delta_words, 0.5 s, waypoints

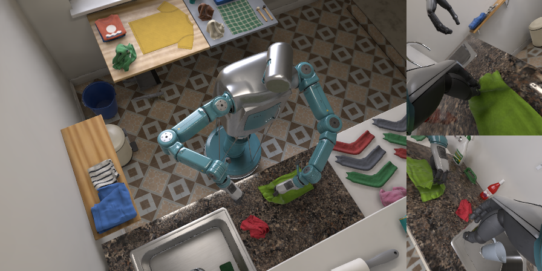R 180 1436 322, 0 100 0, 73 0 -68, 36, tips 15 21 125, 21 72 125, 4 73 125. L 427 1561 370, -11 99 -5, 90 12 42, 0, tips 13 -43 124, 21 -49 125, 4 -50 125. Base. Camera 2539, 3 92 40, 100 -3 0

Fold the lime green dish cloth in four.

R left 1 close 1t500500500i500500500m500501500 L left 28 down 32 near 14 tipaway 3 tipright 7 open 1t510456470i496530481m501516490 B500500500
